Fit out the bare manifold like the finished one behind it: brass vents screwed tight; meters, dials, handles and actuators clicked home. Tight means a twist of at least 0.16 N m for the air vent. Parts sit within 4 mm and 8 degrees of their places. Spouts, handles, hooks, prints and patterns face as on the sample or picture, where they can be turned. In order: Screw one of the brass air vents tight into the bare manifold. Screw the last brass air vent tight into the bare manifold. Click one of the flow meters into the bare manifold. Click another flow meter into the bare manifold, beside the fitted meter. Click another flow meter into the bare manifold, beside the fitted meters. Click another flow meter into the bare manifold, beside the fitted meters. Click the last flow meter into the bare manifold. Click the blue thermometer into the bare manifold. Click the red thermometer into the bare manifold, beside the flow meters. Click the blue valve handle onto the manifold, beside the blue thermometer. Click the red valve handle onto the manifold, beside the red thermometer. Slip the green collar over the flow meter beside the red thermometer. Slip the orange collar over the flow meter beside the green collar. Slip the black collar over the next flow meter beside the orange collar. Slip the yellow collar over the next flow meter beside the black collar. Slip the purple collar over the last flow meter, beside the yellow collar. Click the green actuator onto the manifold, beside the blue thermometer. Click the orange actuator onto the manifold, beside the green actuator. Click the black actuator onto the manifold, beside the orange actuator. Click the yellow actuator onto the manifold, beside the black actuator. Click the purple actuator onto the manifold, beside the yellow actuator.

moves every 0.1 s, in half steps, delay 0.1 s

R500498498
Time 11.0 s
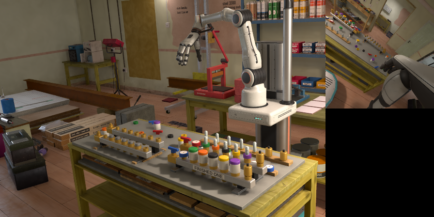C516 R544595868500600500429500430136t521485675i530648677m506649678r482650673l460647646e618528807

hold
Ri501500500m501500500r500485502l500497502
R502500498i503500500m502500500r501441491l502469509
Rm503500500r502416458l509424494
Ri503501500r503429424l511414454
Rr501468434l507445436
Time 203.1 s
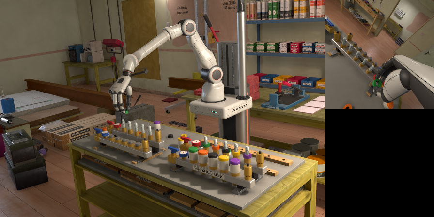C516 R434640751501600501445502416023t521545676i533590678m509588677r486561580l469559572e535536821

R493488408496492501500
R496500434496494503500
R498508462
R500508486
R500504498498500500500
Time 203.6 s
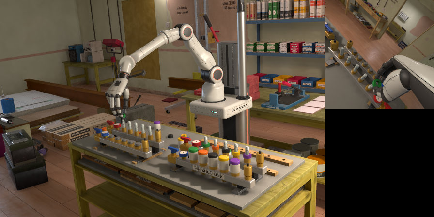C516 R432639732500600501450501414023t521544676i533590678m509588677r486561579l469559572e529542812

hold
hold
hold
hold
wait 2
R502510502
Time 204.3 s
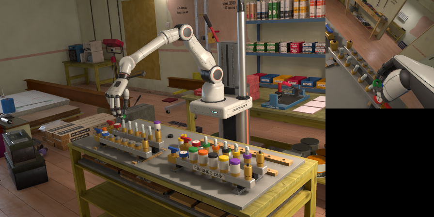C516 R432640732500600501450500414023t521544676i533590678m509588677r486561579l469559572e529542812

R502520502
R502530502
R502534502
R503538504
R502536502498500500500
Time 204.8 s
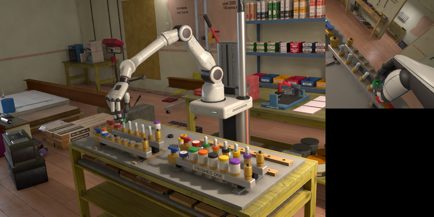C516 R432646732500600501450501414023t521544676i533590678m509588677r486561579l469559572e527543811

R500530502
R500528502
R502518502
R502506502
hold
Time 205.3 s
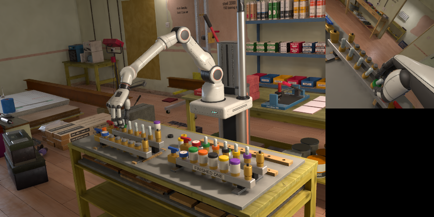C516 R432655732500600500450500414023t521544676i533590678m509588677r486561579l469559572e524546810

hold
Rt501508498i499495499m500496499
Rt501500500i500500501m500499500
Rt500499500i500501500m500501500
Rt500499500i500502500m500502500
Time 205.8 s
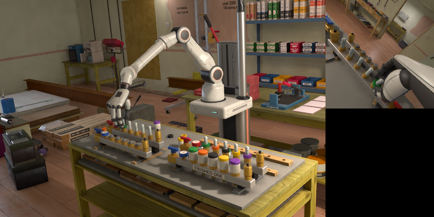C516 R432655732500600500450500414025t521543676i533591678m509588678r486561579l469559572e524545810

Rt500499499i500502499m500503499
Rt500498500i500503500m500503500
Rt500496500i500503500m500503500
Rt500497500i500502500m500503500r500499502l500499502
R500494502t500498500m500503500r500498506l501497504
